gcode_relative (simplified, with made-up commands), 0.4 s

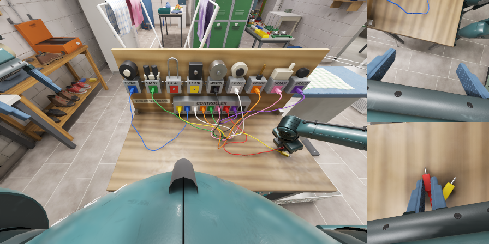R 406 -489 19, 8 -50 -86, -98 -19 2, 12. L 380 402 324, 0 -44 -90, -100 0 0, 110. Base. Head 0 49. Camera 107 0 543, 66 0 -75, 0 -100 0

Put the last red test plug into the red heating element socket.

T1 G91 G1 X0.0 Y1.4 Z44.6 A-1.3 B-0.3 C1.4 S0.0
